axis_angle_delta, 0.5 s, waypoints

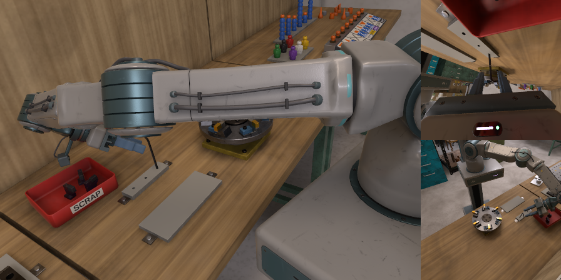R 598 164 82, -34 -72 -60, 94 -27 -21, 30. Base. Camera -51 444 525, 66 -51 -55, -66 -75 -10

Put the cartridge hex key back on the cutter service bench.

position: -0.9 -1.7 -1.4; rotation: -0.63 0.70 0.33 0.2
base: 0.0 0.0 0.0
